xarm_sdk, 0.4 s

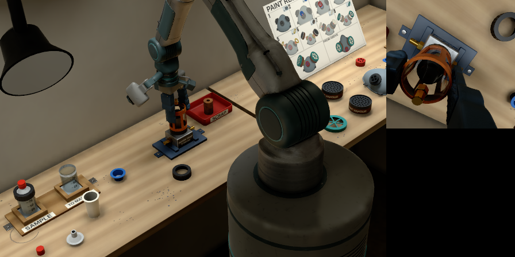R 577 -66 120, -1 0 -100, -26 97 0, 58. Base. Camera -734 884 1279, 63 -50 -60, -65 -76 -6
arm.set_servo_cartesian([576.7, -65.7, 120.1, 179.8, -0.6, -165.2])
arm.set_gripper_position(544)
base.move(0.0, 0.0, 0.0)

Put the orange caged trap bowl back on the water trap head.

arm.set_servo_cartesian([598.0, -67.7, 119.5, 179.5, 0.2, -208.7])
arm.set_gripper_position(689)
